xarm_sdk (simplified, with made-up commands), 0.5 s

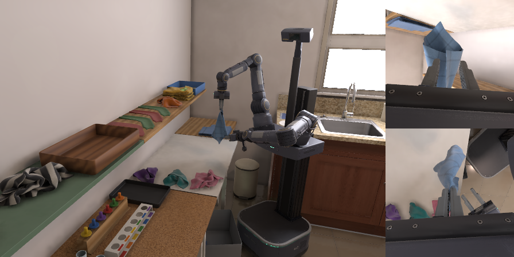R 343 -305 1141, 0 0 -100, -79 61 0, 2. L 353 -184 962, -3 -94 -34, 100 -4 0, 34. Base. Camera 1545 1267 1670, -49 -80 -33, -85 52 1
right.set_servo_cartesian([342.8, -304.8, 1141.1, 179.9, 0.1, -127.5])
right.set_gripper_position(18)
left.set_servo_cartesian([353.2, -184.0, 962.3, -179.5, 69.9, 88.4])
left.set_gripper_position(266)
base.move(0.0, 0.0, 0.0)

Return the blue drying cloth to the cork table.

right.set_servo_cartesian([342.8, -305.2, 1141.1, 179.9, 0.1, -127.4])
right.set_gripper_position(0)
left.set_servo_cartesian([346.3, -221.0, 962.0, -179.8, 70.0, 91.3])
base.move(0.1, 0.0, 0.0)
